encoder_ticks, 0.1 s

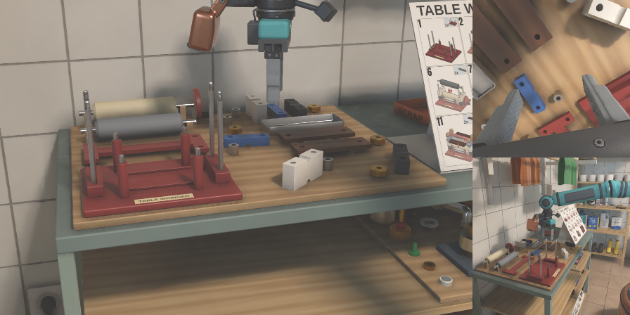R joints -13 19 83 0 78 -49, 820 180 893, -1 0 -100, -88 47 1, 70. Camera -106 592 1149, 88 -32 -35, -35 -94 -1
1896,2259,2996,2049,2939,1492,70

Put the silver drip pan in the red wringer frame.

1936,2319,2931,2048,2944,1339,70
